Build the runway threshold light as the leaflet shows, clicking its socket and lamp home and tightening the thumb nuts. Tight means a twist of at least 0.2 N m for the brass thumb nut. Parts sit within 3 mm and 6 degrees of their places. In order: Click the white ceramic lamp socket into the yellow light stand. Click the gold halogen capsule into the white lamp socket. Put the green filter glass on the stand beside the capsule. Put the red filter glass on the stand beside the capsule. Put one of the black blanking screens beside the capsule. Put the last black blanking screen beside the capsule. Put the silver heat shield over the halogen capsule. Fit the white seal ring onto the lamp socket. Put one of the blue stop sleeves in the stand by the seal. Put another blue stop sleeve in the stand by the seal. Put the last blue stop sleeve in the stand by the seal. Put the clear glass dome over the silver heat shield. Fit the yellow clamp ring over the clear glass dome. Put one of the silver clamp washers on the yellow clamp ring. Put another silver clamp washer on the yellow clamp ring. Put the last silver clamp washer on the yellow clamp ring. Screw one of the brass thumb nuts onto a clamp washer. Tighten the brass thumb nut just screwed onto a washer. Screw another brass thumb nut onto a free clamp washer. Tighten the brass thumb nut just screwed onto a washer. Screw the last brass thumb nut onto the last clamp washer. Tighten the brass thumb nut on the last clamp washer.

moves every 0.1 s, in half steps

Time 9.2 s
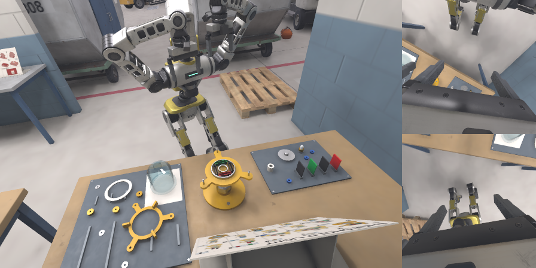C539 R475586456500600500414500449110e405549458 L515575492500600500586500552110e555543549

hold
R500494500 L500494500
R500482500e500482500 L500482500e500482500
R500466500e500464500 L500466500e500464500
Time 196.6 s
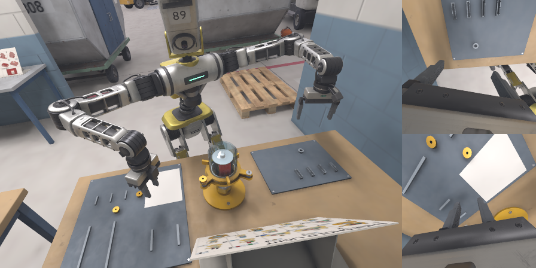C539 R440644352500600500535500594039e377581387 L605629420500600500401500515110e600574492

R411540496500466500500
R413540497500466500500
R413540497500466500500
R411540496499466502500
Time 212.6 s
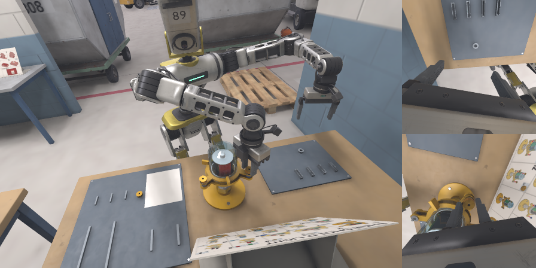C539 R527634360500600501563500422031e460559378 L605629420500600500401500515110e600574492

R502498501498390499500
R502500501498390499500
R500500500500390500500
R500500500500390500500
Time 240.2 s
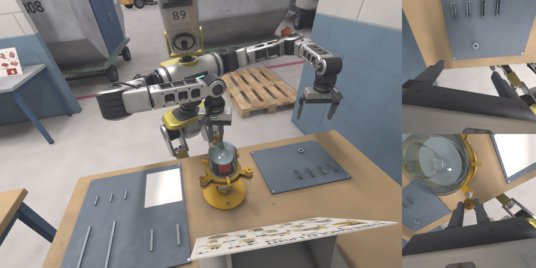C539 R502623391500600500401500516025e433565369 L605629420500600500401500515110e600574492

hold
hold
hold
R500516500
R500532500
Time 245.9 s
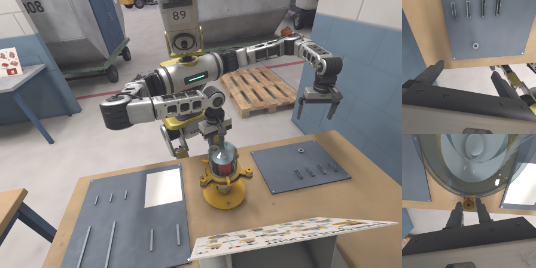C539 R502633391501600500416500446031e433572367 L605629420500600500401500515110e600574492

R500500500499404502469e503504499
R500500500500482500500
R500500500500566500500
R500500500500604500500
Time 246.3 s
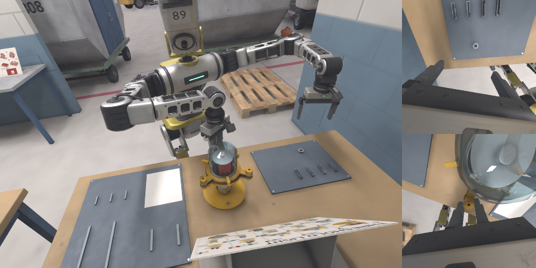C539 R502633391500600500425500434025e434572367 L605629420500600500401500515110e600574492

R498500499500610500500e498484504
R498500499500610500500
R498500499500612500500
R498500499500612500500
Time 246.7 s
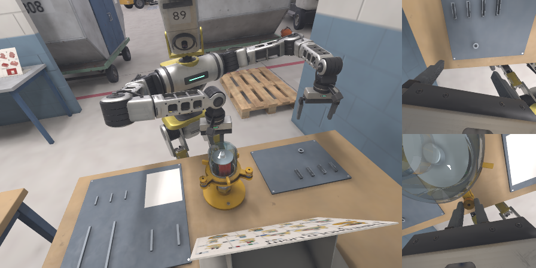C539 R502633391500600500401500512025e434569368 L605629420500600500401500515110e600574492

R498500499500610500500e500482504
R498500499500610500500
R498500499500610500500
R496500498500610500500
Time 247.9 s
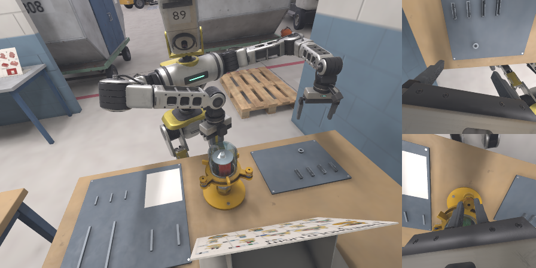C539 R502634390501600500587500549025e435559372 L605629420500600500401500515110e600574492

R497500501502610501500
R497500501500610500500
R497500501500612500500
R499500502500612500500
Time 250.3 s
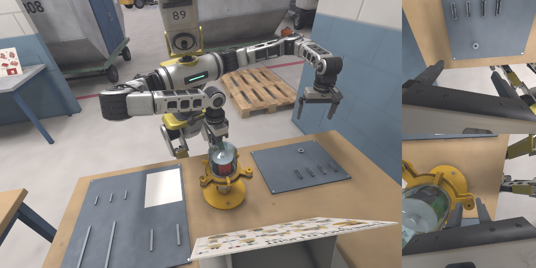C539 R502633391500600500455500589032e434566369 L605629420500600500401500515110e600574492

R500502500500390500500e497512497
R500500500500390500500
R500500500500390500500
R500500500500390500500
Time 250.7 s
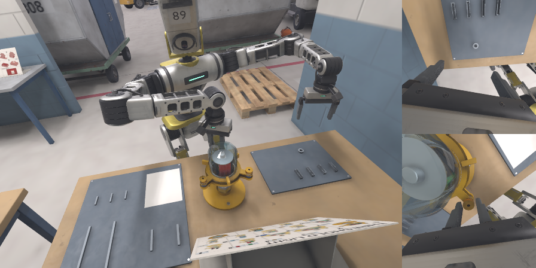C539 R502634391500600500404500527032e434569368 L605629420500600500401500515110e600574492

R500500500500390500500e499510497
R500500500500388500500
R500500500500388500500
R500500500500390500500
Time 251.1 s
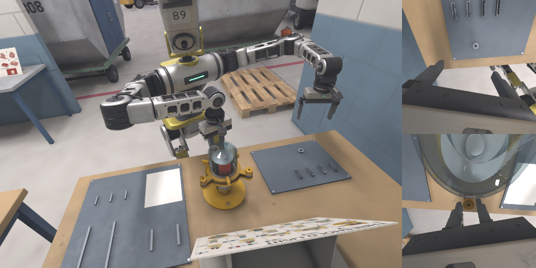C539 R502634391500600500416500446032e433572367 L605629420500600500401500515110e600574492

R500500500500406500469e500502500
R500500500499482502500
R500500500499566502500
R500500500500604500500
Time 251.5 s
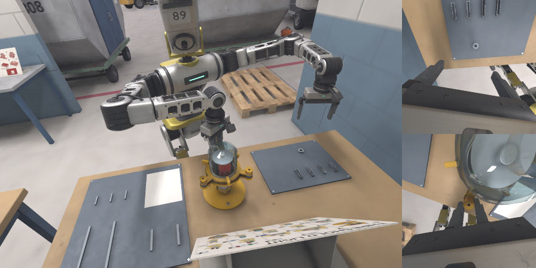C539 R502634391500600500425500434024e434572368 L605629420500600500401500515110e600574492

R498500499500610500500
R498500499500610500500
R498500499500610500500e498482504
R498500499500612500500
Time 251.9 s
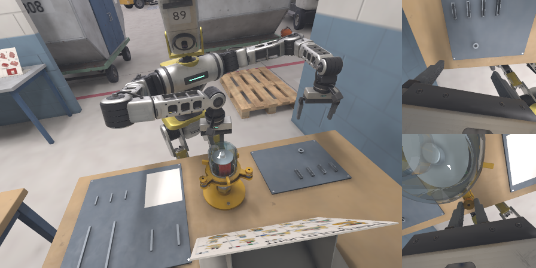C539 R502634391500600500401500511024e434569368 L605629420500600500401500515110e600574492

R498500499500612500500
R498500499500610500500
R498500499500610500500e500482504
R496500498500610500500
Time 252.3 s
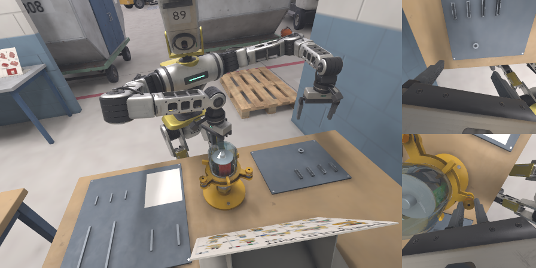C539 R502634391500600500442500581024e434566369 L605629420500600500401500515110e600574492

R496500498500610500500
R496500498500612500500
R496500500500612500500e501480507
R496500500500610500500
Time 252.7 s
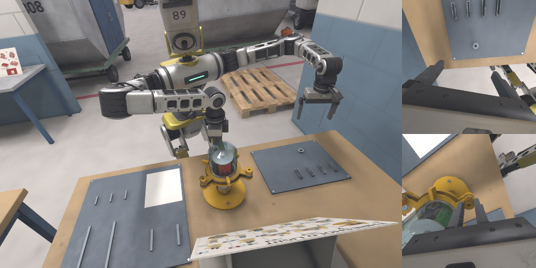C539 R502634390501600500522500598024e434563370 L605629420500600500401500515110e600574492

R496500500501610503500
R497500501502610501500e505480509
R497500501502610501500
R497500501500610500500
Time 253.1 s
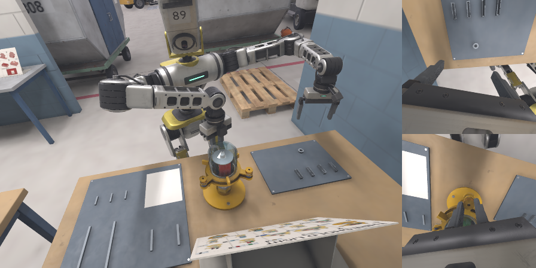C539 R502634390500600500587500549024e435559372 L605629420500600500401500515110e600574492

R497500501500610500500
R497500501502612501500e506476511
R497500501502612501500
R499500502500610500500
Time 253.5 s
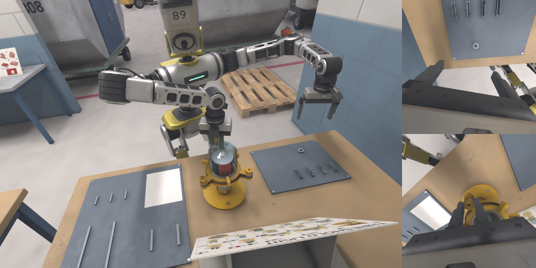C539 R502634390500600500595500468024e436554374 L605629420500600500401500515110e600574492

R499500502500602500500
R499500502500564500500
R499500502500522500500
hold
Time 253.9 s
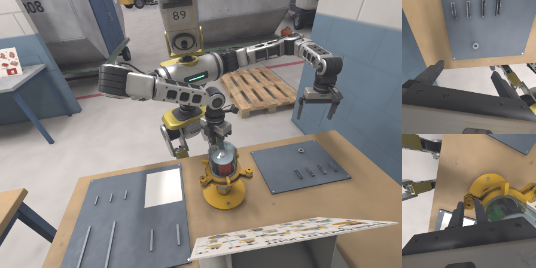C539 R502634390500600500568500427024e437551375 L605629420500600500401500515110e600574492

hold
R499500502500454500510
R499500502500406500507
R500500500500388500500
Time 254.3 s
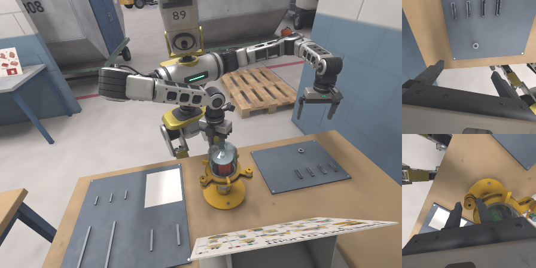C539 R502634391500600500589500454031e436554374 L605629420500600500401500515110e600574492

R501500498500390500500e495518491
R501500498500390500500
R500500500500390500500
R500500500500390500500
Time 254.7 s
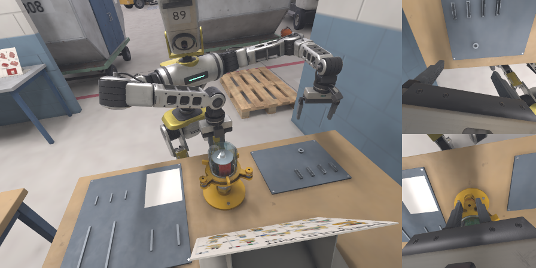C539 R502634391500600500594500535031e435559372 L605629420500600500401500515110e600574492

R500500500500390500500
R500500500500390500500e498514495
R500500500500390500500
R500500500500390500500
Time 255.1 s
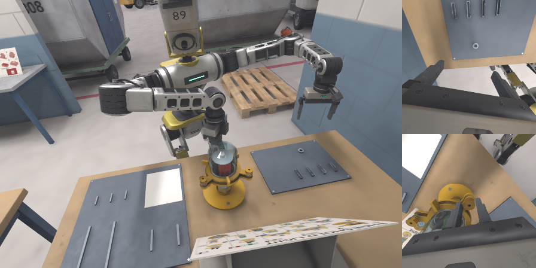C539 R502634391500600500537500593031e434562370 L605629420500600500401500515110e600574492

R500500500500390500500
R500500500500388500500e500514496
R500500500500388500500
R500500500500390500500
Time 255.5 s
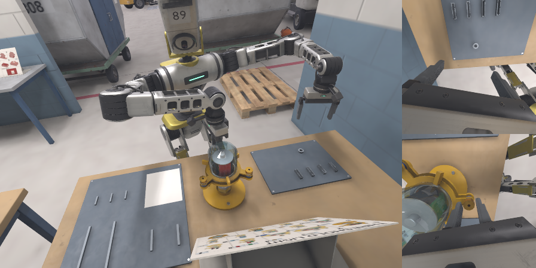C539 R502634391500600500455500589031e434566369 L605629420500600500401500515110e600574492

R500500500500390500500e497512497
R500500500500390500500
R500500500500390500500
R500500500500390500500
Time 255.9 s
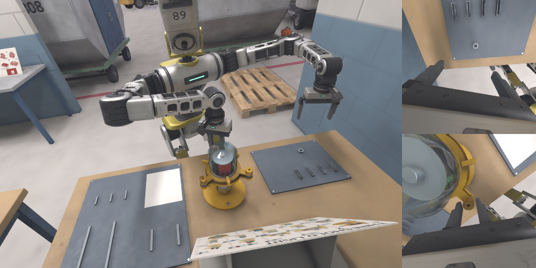C539 R502634391500600500404500527031e433569368 L605629420500600500401500515110e600574492

R500500500500390500500e501508498
R500500500500390500500
R500500500500390500500
R500500500499390502500
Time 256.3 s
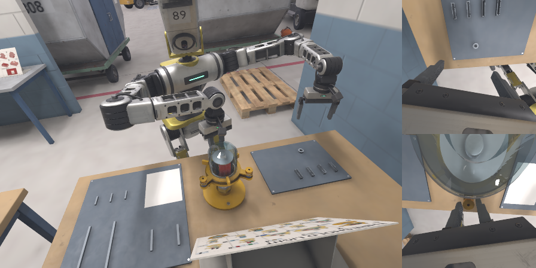C539 R502634391501600500416500446031e433572367 L605629420500600500401500515110e600574492

R500500500499404502469
R500500500500482500500e502498501
R500500500500566500500
R500500500500604500500
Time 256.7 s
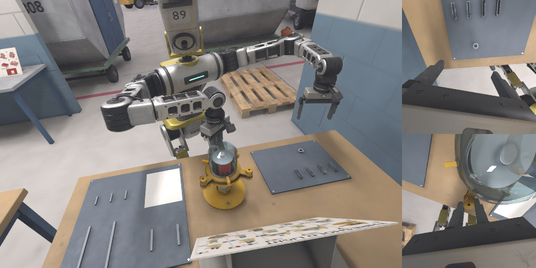C539 R502634391500600500425500434024e434572367 L605629420500600500401500515110e600574492

R498500499500610500500e498484504
R499500497500610500500
R499500497500612500500
R499500497500612500500
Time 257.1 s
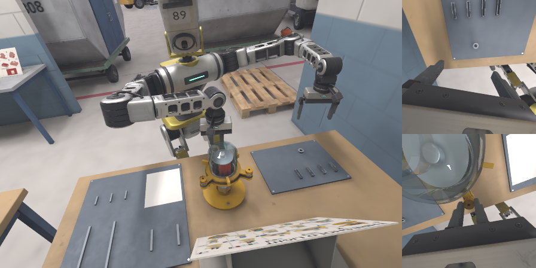C539 R502634391500600500401500512024e434570368 L605629420500600500401500515110e600574492

R498500499500610500500e498484504
R498500499500610500500
R496500498500610500500
R496500498500610500500e499480506
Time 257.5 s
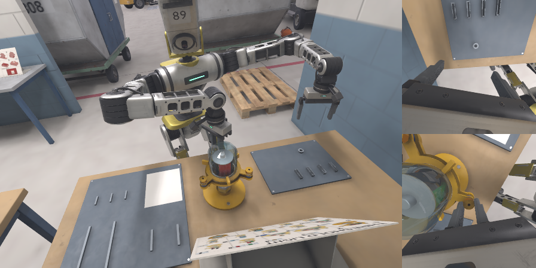C539 R502634391500600500442500581024e434567369 L605629420500600500401500515110e600574492

R496500498499612502500
R496500498499612502500
R496500500499610502500
R496500500499610502500
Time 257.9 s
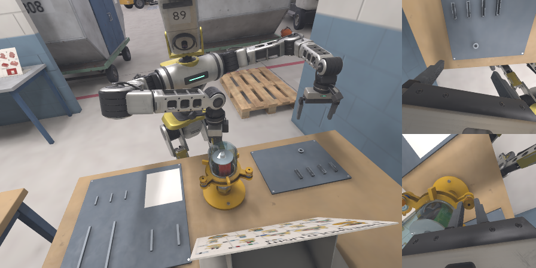C539 R502634390501600500522500598024e434564370 L605629420500600500401500515110e600574492

R496500500499610502500e503478508
R497500501500610500500
R497500501502610501500
R497500501502610501500
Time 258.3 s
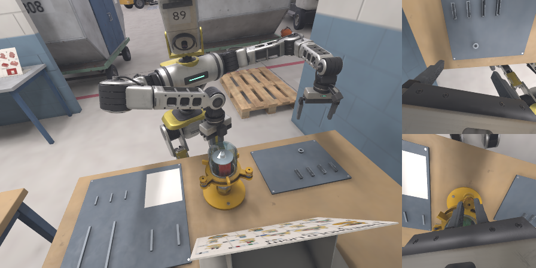C539 R502634390501600500587500549024e435560371 L605629420500600500401500515110e600574492

R497500501502610501500e504476511
R497500501500612500500
R497500501500612500500
R499500502500610500500
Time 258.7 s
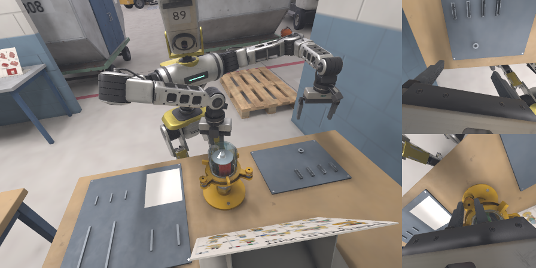C539 R502634390500600500595499468024e436555374 L605629420500600500401500515110e600574492

R499500502500602500500
R499500502502564501500
hold
R499500502500504500500
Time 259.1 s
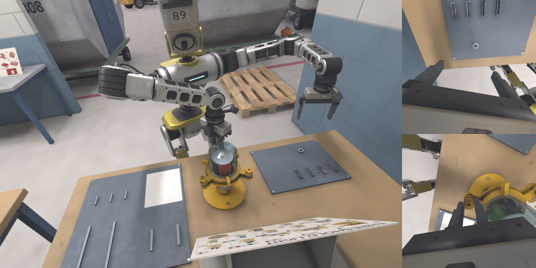C539 R502634390500600500569500427024e436552375 L605629420500600500401500515110e600574492

hold
hold
R499500502500452500510
R499500502500406500507e495516491
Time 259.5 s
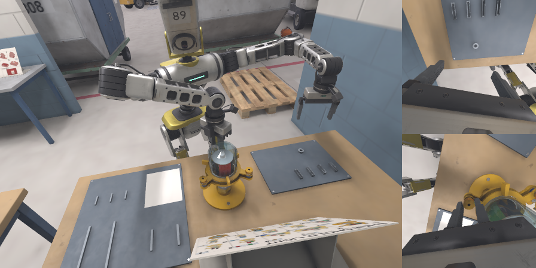C539 R502634391500600500578500437034e436553374 L605629420500600500401500515110e600574492

R500500500500390500500
R500500500500390500500
R501500498500390500500
R501500498500390500500
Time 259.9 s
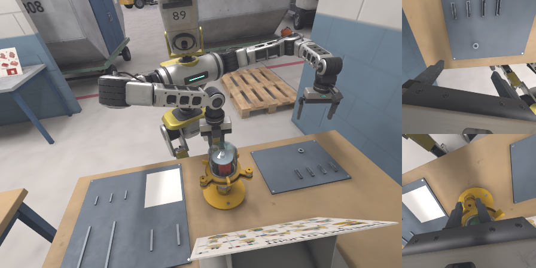C539 R502634391500600500599500515031e435558372 L605629420500600500401500515110e600574492

R500500500500390500500e499516493
R500500500500390500500
R500500500500388500500
R500502500500390500500
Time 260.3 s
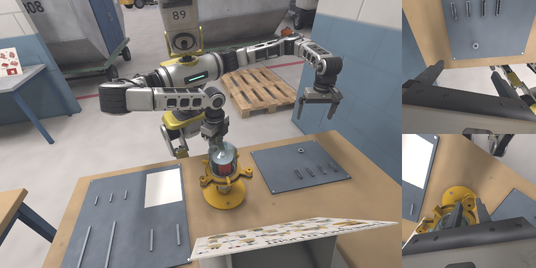C539 R502634391500600500555500584031e434562370 L605629420500600500401500515110e600574492

R500500500500390500500e498516495
R500500500500390500500
R500500500500390500500
R500500500500390500500e497510497
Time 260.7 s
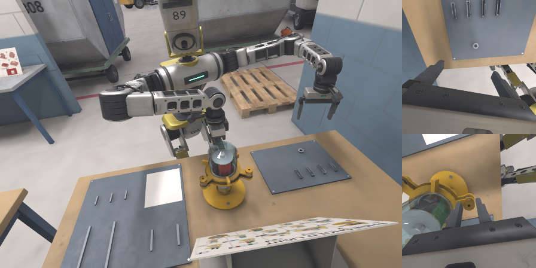C539 R502634391500600500475500597031e434566369 L605629420500600500401500515110e600574492

R500500500500390500500
R500500500500390500500
R500500500500390500500
R500500500500388500500e499510497
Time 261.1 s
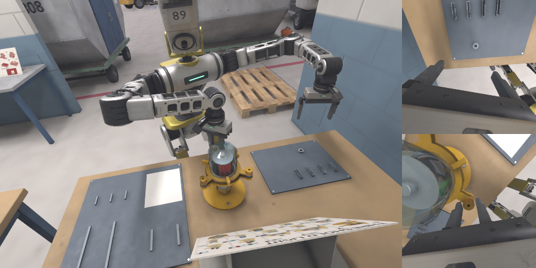C539 R502634391500600500411500546031e434569368 L605629420500600500401500515110e600574492

R500500500500388500500
R500500500500390500500
R500500500500390500500
R500500500500390500500e501510498
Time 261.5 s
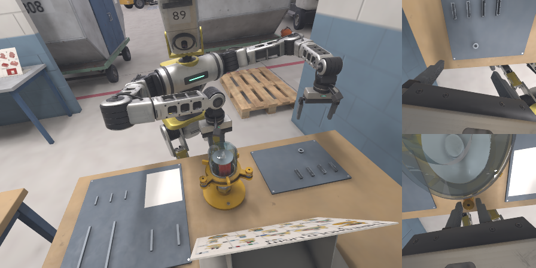C539 R502634391500600500406500465031e433572367 L605629420500600500401500515110e600574492

R500500500500390500500
R500500500500406500469
R500502500500482500500
R501502498499564502500e504490502
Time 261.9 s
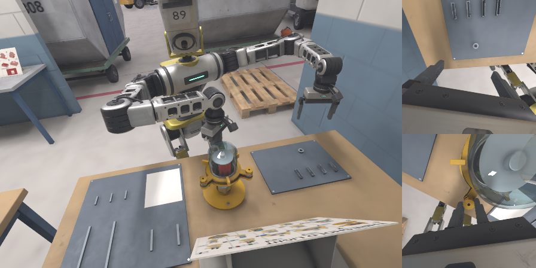C539 R502634391501600500438501422025e433574367 L605629420500600500401500515110e600574492

R501502498499604502500
R501502498500612500500
R499502497500612500500e498484504
R499502497500610500500
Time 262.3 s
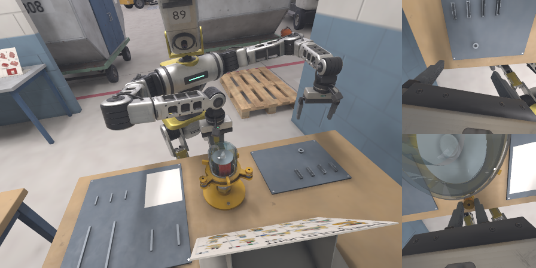C539 R502634391500600500400500491025e434571368 L605629420500600500401500515110e600574492

R499502497500610500500
R498502499500612500500
R498502499500612500500e500484504
R496502498499610502500
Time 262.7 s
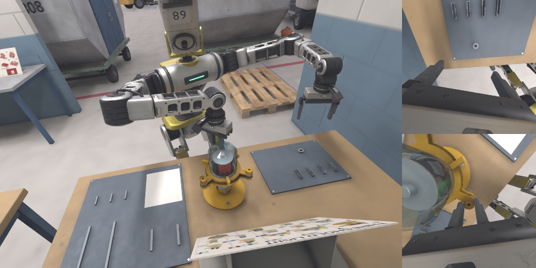C539 R502634391501600500426500568025e434568368 L605629420500600500401500515110e600574492

R496502498499610502500
R496502498499612502500
R496502498500612500500e501478507
R496502500500610500500
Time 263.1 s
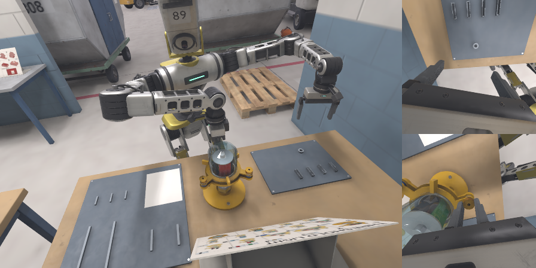C539 R502634391501600500501500600025e434564369 L605629420500600500401500515110e600574492

R496502500501610503500
R496502500501612503500
R496502500502612501500
R497502501500610500500e503480508
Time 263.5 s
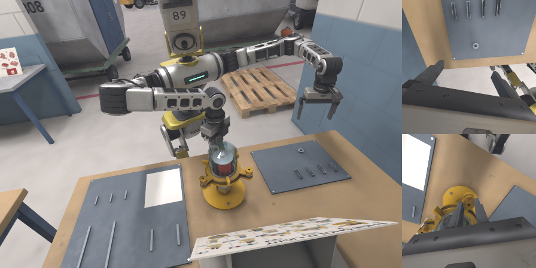C539 R502634390501600500575500566025e434561371 L605629420500600500401500515110e600574492

R497502501502610501500
R497502503502610501500
R497502503502612501500
R497502501500612500500e508474512
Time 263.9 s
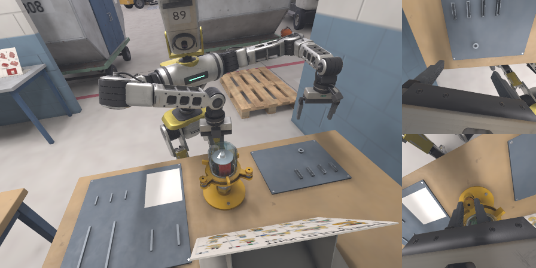C539 R502634390501600500599499489025e435557372 L605629420500600500401500515110e600574492

R499502502500610500500
R499502502502602501500
R499502502502564501500
hold
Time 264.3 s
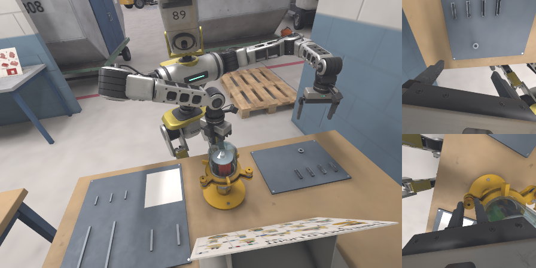C539 R502634390500600500569500428025e436553375 L605629420500600500401500515110e600574492

hold
R499502502500500500500
hold
hold
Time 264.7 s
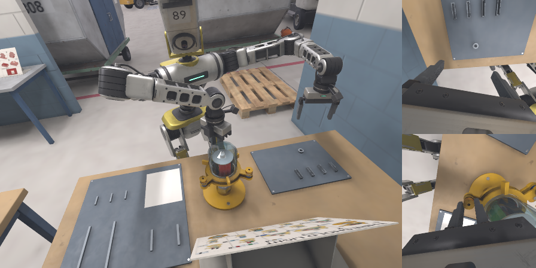C539 R502634390500600500568500427025e436552375 L605629420500600500401500515110e600574492

R499502502500456500510
R499502502500412500507
R499502502500396500500
R501500498500396500500e497516492
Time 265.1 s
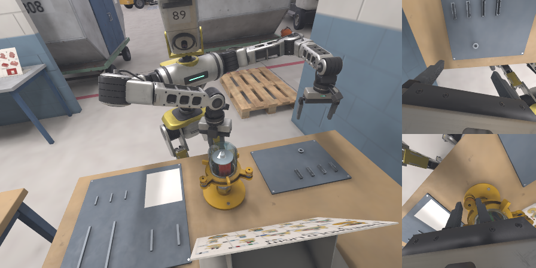C539 R501634391500600500598500479032e435556373 L605629420500600500401500515110e600574492

R500500500500398500500
R500498500500398500500
R500500500500398500500
R503500499500398500500
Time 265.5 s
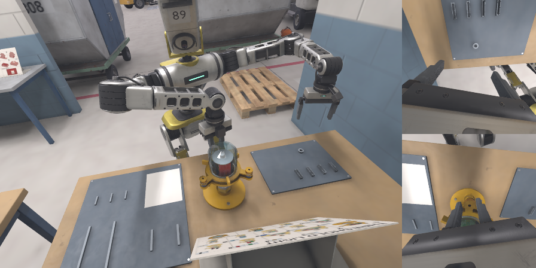C539 R502634391500600500584500554032e435560371 L605629420500600500401500515110e600574492

R500500500500396500500
R500500500500396500500e497512497
R500500500500398500500
R500500500500398500500
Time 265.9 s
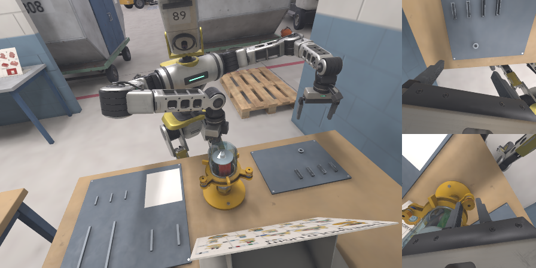C539 R502634391500600500522500598032e434564370 L605629420500600500401500515110e600574492

R500500500500398500500
R500500500500398500500e495508496
R500500500500398500500
R500502500500412500468
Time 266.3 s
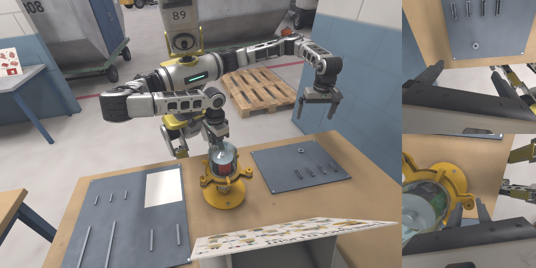C539 R502634391500600500449500586032e434566369 L605629420500600500401500515110e600574492

R500502500500484500500
R499500502500560500500
R499500502500594500500
R500500500500602500500e502482505
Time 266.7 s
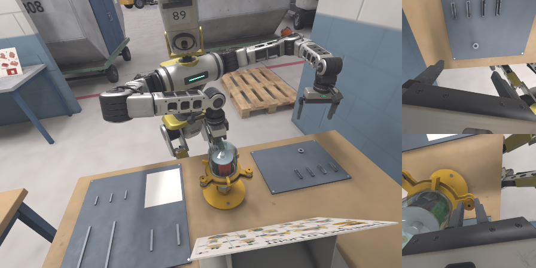C539 R502634391500600500488500599025e434566369 L605629420500600500401500515110e600574492

R500500500500604500500
R500500500500602500500
R500500500500602500500
R500500500500602500500e501480507
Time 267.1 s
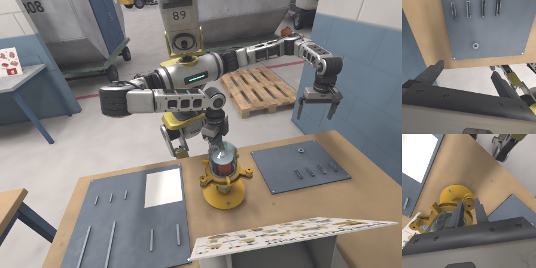C539 R502634391500600500561500579025e435563370 L605629420500600500401500515110e600574492

R500500500500602500500
R500500500500604500500
R499500497500604500500
R499500497500596500500
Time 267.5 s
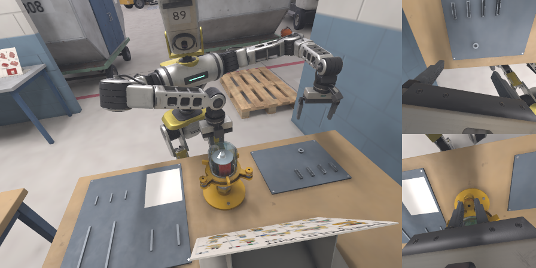C539 R502634391500600500599500515025e435559371 L605629420500600500401500515110e600574492

R499500497498562499500
R498500499
hold
hold
